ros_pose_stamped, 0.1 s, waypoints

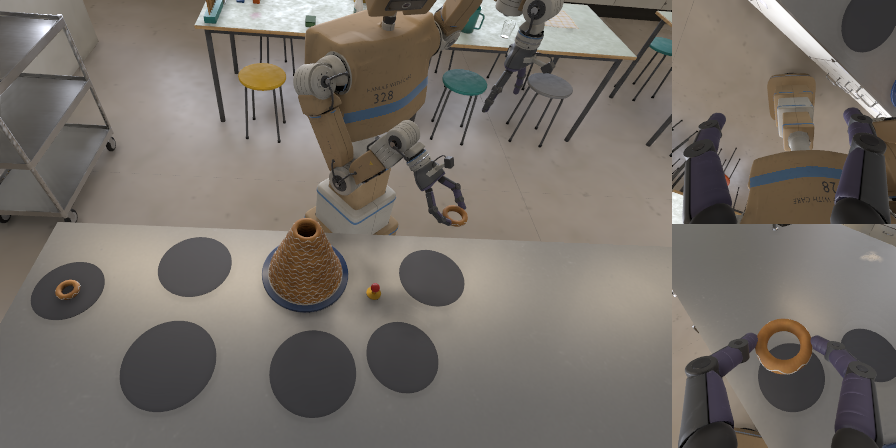R 520 -212 247, 83 11 -55, 13 -99 0, 56, tips 0 -36 146, 0 36 146. L 399 72 412, 1 0 -100, 0 -100 0, 126, tips 0 75 146, 0 -74 147. Base. Camera 791 -924 994, -44 46 -77, 65 75 8
right_pose: {position: {x: 0.5203, y: -0.2119, z: 0.2470}, orientation: {x: -0.878, y: -0.059, z: -0.474, w: 0.031}}
right_gripper: {position: 0.0557}
right_thumb: {thumb_x: 0.0000, thumb_y: -0.0361, thumb_z: 0.1459}
right_index: {index_x: 0.0000, index_y: 0.0362, index_z: 0.1462}
left_pose: {position: {x: 0.3986, y: 0.0719, z: 0.4123}, orientation: {x: 1.000, y: 0.000, z: 0.005, w: 0.002}}
left_gripper: {position: 0.1261}
left_thumb: {thumb_x: 0.0000, thumb_y: 0.0745, thumb_z: 0.1460}
left_index: {index_x: 0.0000, index_y: -0.0741, index_z: 0.1465}
base: {forward: 0.0000, left: 0.0000, turn_left: 0.000}

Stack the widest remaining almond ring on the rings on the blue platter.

right_pose: {position: {x: 0.5214, y: -0.2076, z: 0.2470}, orientation: {x: -0.878, y: -0.053, z: -0.475, w: 0.032}}
right_gripper: {position: 0.0416}
right_thumb: {thumb_x: 0.0000, thumb_y: -0.0221, thumb_z: 0.1434}
right_index: {index_x: 0.0000, index_y: 0.0165, index_z: 0.1422}
left_pose: {position: {x: 0.3997, y: 0.0762, z: 0.4123}, orientation: {x: 1.000, y: 0.000, z: 0.006, w: 0.004}}
base: {forward: -0.0085, left: -0.0157, turn_left: -0.035}
